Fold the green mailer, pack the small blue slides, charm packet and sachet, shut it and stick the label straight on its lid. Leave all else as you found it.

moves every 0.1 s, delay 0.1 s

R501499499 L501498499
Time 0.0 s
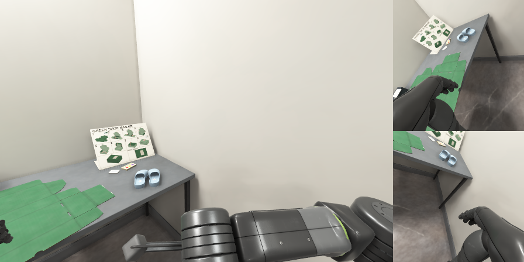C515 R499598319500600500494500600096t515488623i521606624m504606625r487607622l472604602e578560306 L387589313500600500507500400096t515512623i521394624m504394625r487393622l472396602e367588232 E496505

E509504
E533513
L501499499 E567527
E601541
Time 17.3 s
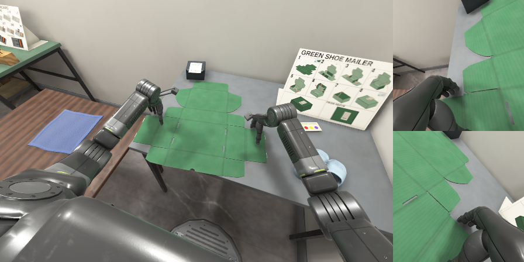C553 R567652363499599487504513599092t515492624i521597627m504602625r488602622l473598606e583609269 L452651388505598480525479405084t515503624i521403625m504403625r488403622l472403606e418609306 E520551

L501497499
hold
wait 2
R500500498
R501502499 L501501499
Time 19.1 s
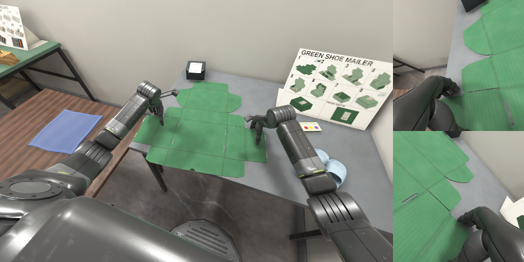C553 R567654363500599488504512599092t515492624i520598627m504602625r488602622l473598606e583609269 L452653388505598480525479405084t515503624i521403625m504403625r488403622l472403606e418610305 E520551

R499500493 L505499493
R501500485501502500500 L511500490500501500500
R508501470501506500500i501505498m500499500 L520500491500505500500
R516501457500510500500 L528500494500510500500
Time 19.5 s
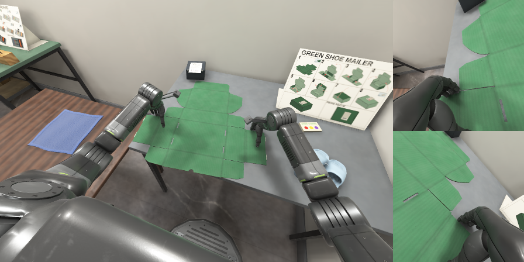C553 R567654360499599489506511599092t515492624i520598627m504602625r488602622l473598606e584611266 L455653386505598480524479405085t515503624i521403625m504403625r488403622l472403606e418611304 E520551

R518500450499512500500i501506498 L533500496500512500500m500501500
R515500456499511500500 L529500497499511500500
R509500474i500505498 L517500498
R503500490i500503499 L506500499500503499500
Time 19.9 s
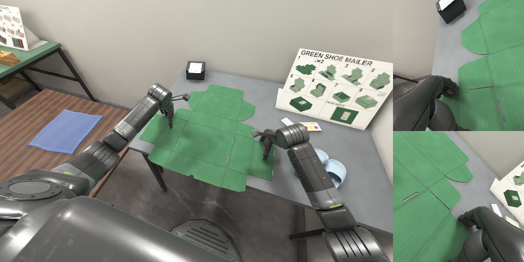C553 R573654342498599489520511597093t515492624i521600626m504602625r488602622l473598606e590619251 L466653385501598479509479403084t515503624i520403625m504403625r488403622l472403606e423612306 E520551

R500500499499501500500i500502499 Li501501500
hold
Ri500502499 Li501501501
B498500500
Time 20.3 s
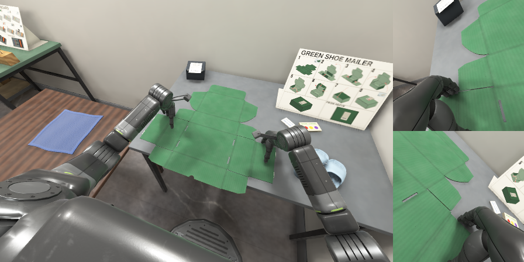C553 R574654342498599489522512597092t515492624i521599626m504601625r488602622l473598605e591619249 L467653385502598480508480402084t515503624i521404625m504404625r488403622l472403606e423612306 E520551

Ri500504498 Li501500501m500499501 B488500501
R500500498i500505498 B472501502
Ri500505498 B458501504
Ri501505497 Li500502500 B452501504
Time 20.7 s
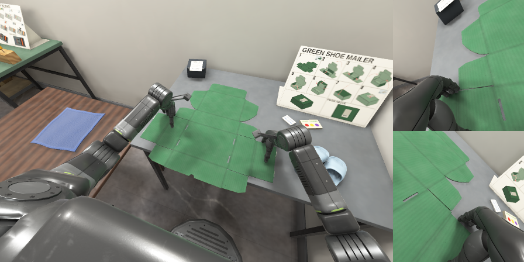C553 R573654340498599489522511597094t515492624i520599626m504604625r488602622l473598605e591619248 L467653384502598480508480402086t515503624i522402626m505402625r488403622l472403606e423612306 E520551

Ri501505497m500497501 B456501504
Ri501505497 Lm499502500 B468501503
Ri500503498
Ri500502499 Li499499500
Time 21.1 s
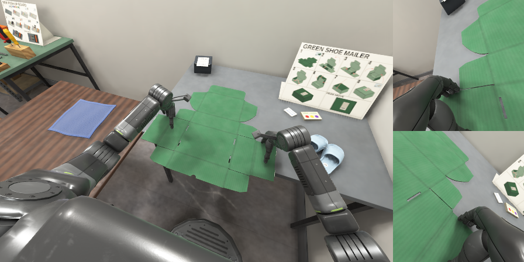C552 R574653343498599489522511597093t515492624i521600626m504601626r488602622l473598605e592619252 L468653386502598480508480402084t515503624i522404626m504403626r488403622l472403606e425612310 E521551

Ri500501499m500501500
Ri500503499m500501500
Ri500505498 Lm501497500
Ri500507497 Li501499499
